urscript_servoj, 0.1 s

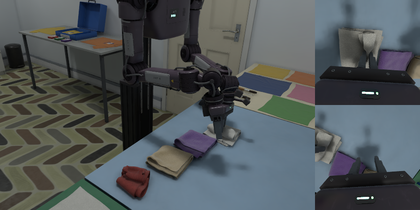R joints -2 0 6 104 -33 -88 -6, 482 -221 912, 25 0 -97, 54 -83 14, 42. L joints 4 -6 -27 80 -19 -78 49, 427 -44 822, 7 -19 -98, 3 -98 19, 8. Torso joints 861. Base. Camera 785 -1006 1425, -54 72 -45, 80 61 2
servoj([-0.0307, -0.0004, 0.0973, 1.8160, -0.5793, -1.5277, -0.1053]) # right
rq_move(158) # right
servoj([0.0689, -0.1069, -0.4723, 1.4041, -0.3391, -1.3535, 0.8504]) # left
rq_move(236) # left
set_torso([0.861])
set_base([0.000, 0.000, 0.0000])

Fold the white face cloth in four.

servoj([-0.0313, -0.0008, 0.0976, 1.8168, -0.5796, -1.5280, -0.1055]) # right
servoj([0.0739, -0.1079, -0.4816, 1.3791, -0.3284, -1.3295, 0.8538]) # left
rq_move(201) # left
set_base([0.000, 0.000, 0.0004])
